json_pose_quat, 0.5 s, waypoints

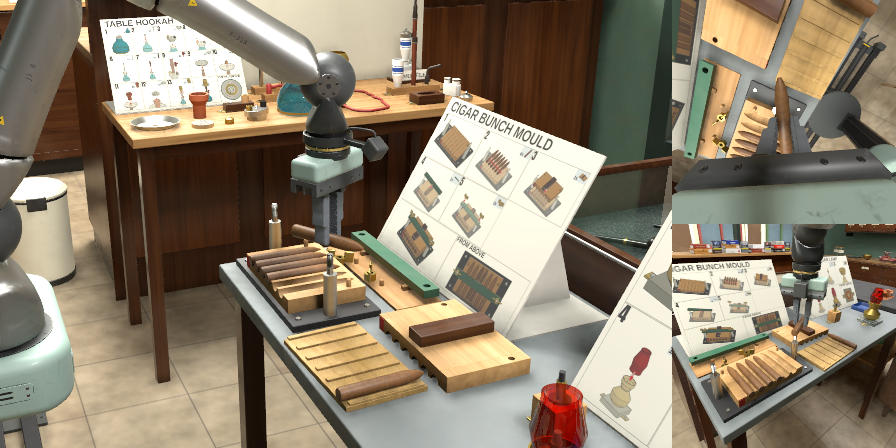R 507 -121 148, 0 0 -100, -87 -50 0, 17. Camera 42 -1221 612, 37 86 -35, 92 -40 0
{"arm": {"position": [0.507, -0.121, 0.148], "rotation": [0.001, -0.866, 0.501, 0.000], "gripper": 0.017}}

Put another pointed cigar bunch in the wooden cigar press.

{"arm": {"position": [0.514, -0.048, 0.134], "rotation": [0.001, -0.994, 0.106, 0.002], "gripper": 0.011}}
